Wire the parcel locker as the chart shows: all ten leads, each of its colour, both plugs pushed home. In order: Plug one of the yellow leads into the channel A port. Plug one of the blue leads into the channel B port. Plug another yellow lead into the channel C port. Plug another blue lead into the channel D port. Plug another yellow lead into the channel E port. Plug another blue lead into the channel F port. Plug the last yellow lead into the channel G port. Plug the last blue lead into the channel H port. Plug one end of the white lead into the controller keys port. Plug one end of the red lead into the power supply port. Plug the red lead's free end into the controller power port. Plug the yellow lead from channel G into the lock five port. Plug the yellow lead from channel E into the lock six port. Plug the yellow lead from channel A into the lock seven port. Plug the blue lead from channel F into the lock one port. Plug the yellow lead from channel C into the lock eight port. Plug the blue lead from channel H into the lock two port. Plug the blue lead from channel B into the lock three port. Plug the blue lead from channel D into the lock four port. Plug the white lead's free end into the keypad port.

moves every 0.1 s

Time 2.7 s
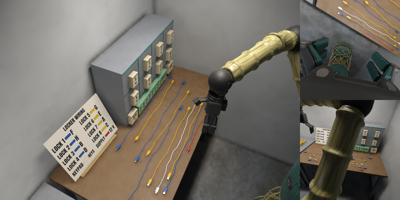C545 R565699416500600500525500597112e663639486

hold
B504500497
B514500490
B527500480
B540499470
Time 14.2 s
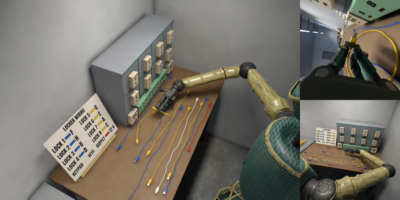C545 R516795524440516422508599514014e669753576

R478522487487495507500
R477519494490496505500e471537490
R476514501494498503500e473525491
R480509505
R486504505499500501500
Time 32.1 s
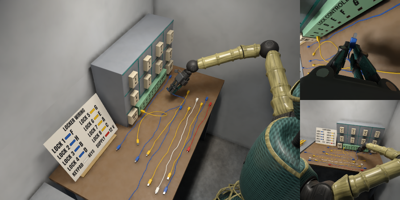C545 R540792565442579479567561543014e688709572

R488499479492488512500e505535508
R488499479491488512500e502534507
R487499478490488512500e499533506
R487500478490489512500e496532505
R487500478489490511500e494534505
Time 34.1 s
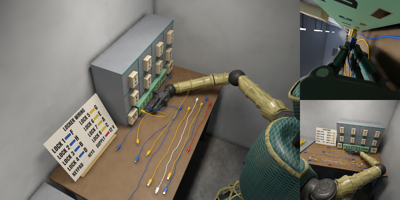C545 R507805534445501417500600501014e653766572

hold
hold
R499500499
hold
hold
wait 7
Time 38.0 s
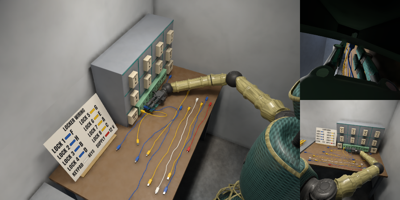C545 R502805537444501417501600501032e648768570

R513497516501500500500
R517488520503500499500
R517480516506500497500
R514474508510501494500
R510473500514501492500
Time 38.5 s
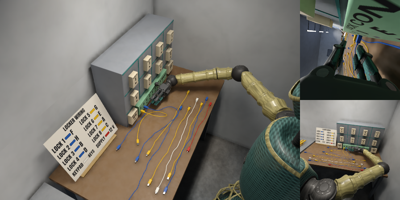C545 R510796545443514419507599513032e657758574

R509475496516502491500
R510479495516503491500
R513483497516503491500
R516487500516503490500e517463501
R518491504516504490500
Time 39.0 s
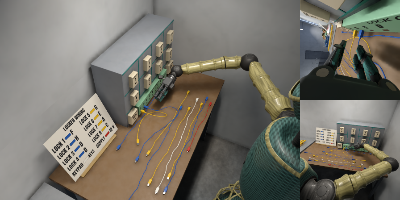C545 R517786544444547432525588540032e666736576

R518495507516505490500
R518497509515506490500
R518498510514506490500
R518499510514507489500
R517499511513508489500
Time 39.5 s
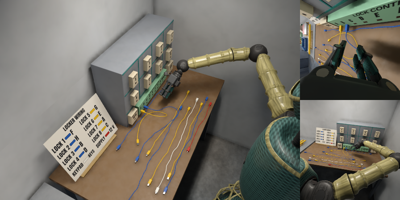C545 R527785550447572455546568557032e674717574

R517499511512509489500e506470493
R517500510512509489500
R517501511511510488500
R516500511510511488500
R516500510509512489500
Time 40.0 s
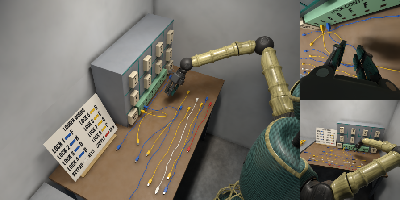C545 R537785557457588481568546557032e677701570

R516500511509513489500e495471489
R517501511508514489500
R517501511506514489500
R516501511505515489500
R516501510504516490500
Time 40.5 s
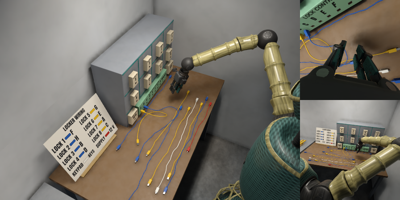C545 R546786563472596502588525539032e674686564

R516502510504516491500e491482490
R517502510503516491500
R517502511502517492500
R516501511501517492500
R516502510501517493500e494491494
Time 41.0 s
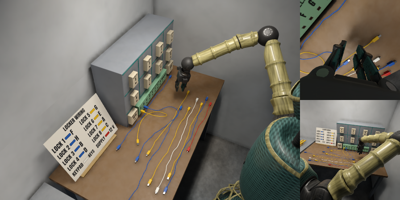C545 R556787570489599512599510510032e671678559

R517502510501517494500
R518504511500518495500
R517504511499518496500
R517506511499518496500e499498499
R517508512500517496500e499499500
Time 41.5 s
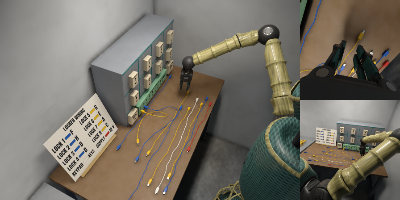C545 R565790576501599513597502476032e670675557

R516512511500516497500e499501500
R513514508500515498500e498502501
R510515505500513499500
R506515503500510499500
R505515502500506499500
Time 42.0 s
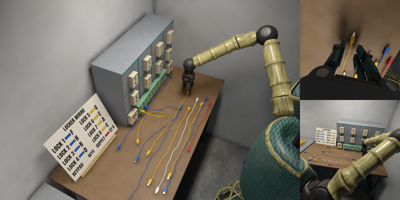C545 R571798580507599511588499453032e668676557

R503512501500503500500
R502506500
hold
hold
hold
hold
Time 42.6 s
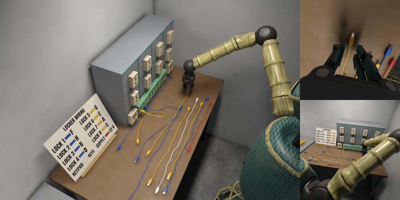C545 R572800580507599511588500452032e668677558

R500510500500498500500
R500519500500496500500e495510505
R501521500500496500500e496511506
R501517500500496500500e497508504
R501512499e496506502
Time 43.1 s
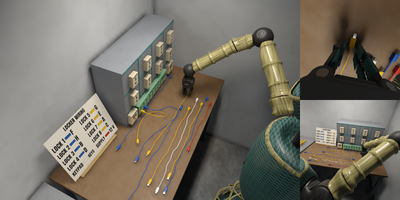C545 R572809581506599511591499458032e665681560

R500509498e497504502
R499505499e498502501
R500503500e499501501
Re500501500
hold
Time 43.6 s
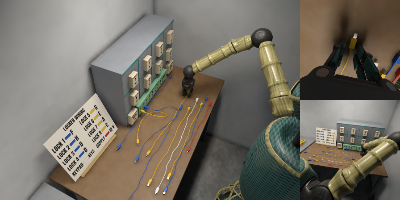C545 R572812581506599512591499458032e664682560

hold
R500499500500500500468
hold
hold
hold
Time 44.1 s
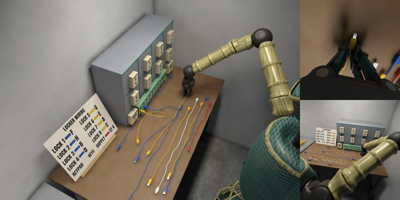C545 R572812581506599511591499458014e664682560

hold
hold
R499486499501499500500
R498472498501496501500e513489496
R495467495501491503500e519490497
R492472492502486505500e520493498
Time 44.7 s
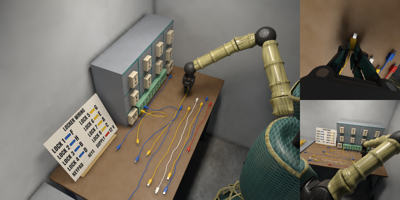C545 R571802580503599513593502464014e669678559

R487480490502484507500e516497499
R484487487502484507500e513500501
R482491486502484508500
R482493486501484509500
R484494487500484509500
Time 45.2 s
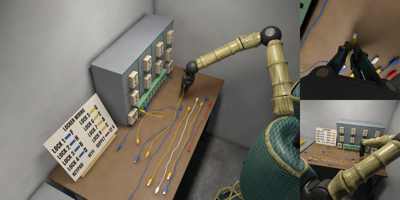C545 R563795573484598515598517494014e676679559

R485496487500484510500
R485496487499485510500e517518510
R485497488498485510500
R485498488497485511500
R485498487497486511500
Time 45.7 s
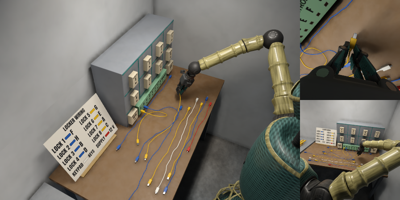C545 R554793566464593505591534522014e684687564

R486498487497486511500
R485498487496486512500
R486499488494486512500
R486499488494487512500
R486499488493487512500
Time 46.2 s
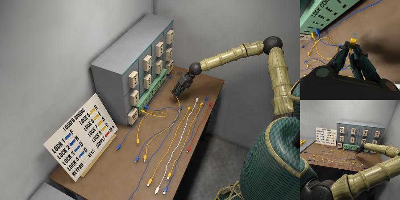C545 R546792559446583486574555540014e690702570

R486498488493487512500
R486499488492488512500
R486499488491489512500
R486500488490489512500
R486500487489489511500
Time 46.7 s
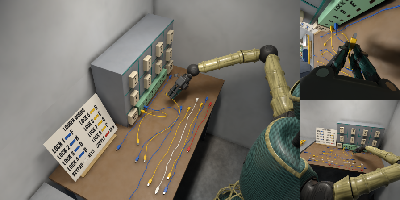C545 R538792553436566461550574545014e691720575

R485500487489490511500
R485501487488490511500
R485502487487490511500
R485503488487491511500
R484505487487491510500
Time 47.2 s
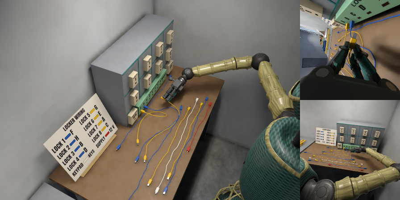C545 R530793546435543437526590534014e684737577

R484508487486491510500
R484512489485492510500e476538499
R484516492485493509500e475541497
R485518495486494508500e472536496
R484518498487495507500e470532495
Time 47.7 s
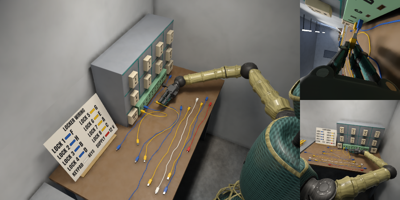C545 R522799542441514420507599512014e670756576

R482514501490496505500
R481510504494497504500
R483506505497499502500
R486504504
R492501503
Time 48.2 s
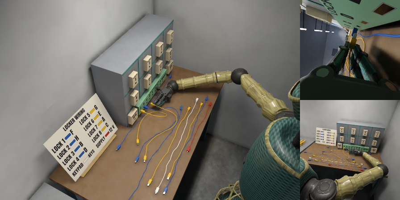C545 R513805544445502417500600502014e657764573

hold
R500500499
hold
hold
hold
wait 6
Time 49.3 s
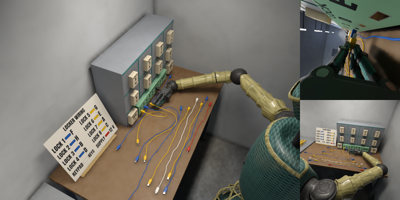C545 R512805544444502417501600502014e656764573

R496499501
R492499503
R491500504
R492500504
R495500502
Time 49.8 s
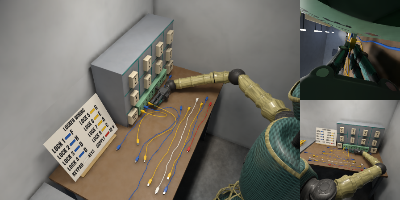C545 R509805546445502417501600502014e652764572

hold
hold
R496499501
R494499503
R492499504
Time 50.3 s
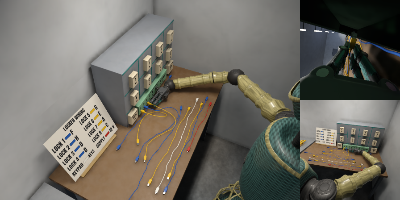C545 R508805546445502416501600502014e651765572

R491499504
hold
hold
R494499503
R493499503
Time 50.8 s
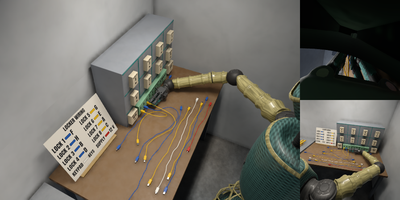C545 R507805547446502416501600502014e649765571

hold
R493499503500502500500
R492499502
hold
R493500502
R496500500
R499500499
R501499499
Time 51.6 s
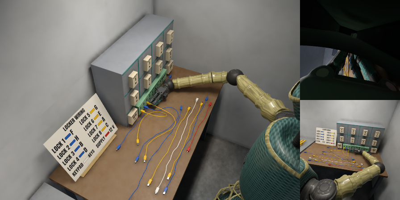C545 R507805547445502417501600501014e649765571

hold
hold
hold
R499500499500500500518
hold
